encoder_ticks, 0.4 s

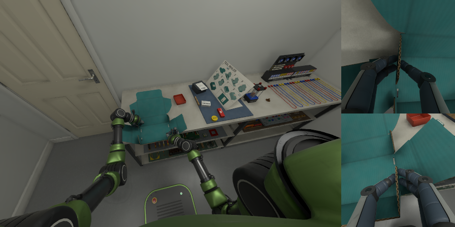R joints -9 -18 110 48 -42 63, 526 -115 59, 80 -3 -60, -8 -100 -5, 0, tips 0 -9 146, 12 7 147, -12 7 146. L joints 0 22 76 44 -88 85, 648 134 52, 23 -7 -97, -5 -100 6, 1, tips 0 9 145, 12 -9 147, -12 -9 146. Torso joints 644. Base. Head -12 52. Camera 106 -15 843, 60 -13 -79, -21 -98 0
1942,1843,3294,2596,1572,2761,0,0,-9,146,12,7,147,-12,7,146,2048,2298,2918,2550,1050,3016,1,0,9,145,12,-9,147,-12,-9,146,644,0,0,2048,1912,2639

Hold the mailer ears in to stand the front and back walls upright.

1967,1939,3265,2523,1405,2891,0,0,12,133,12,-11,137,-12,-9,137,2036,2245,2973,2535,1135,2965,0,0,-7,137,12,3,141,-12,3,141,644,0,0,2048,1914,2639
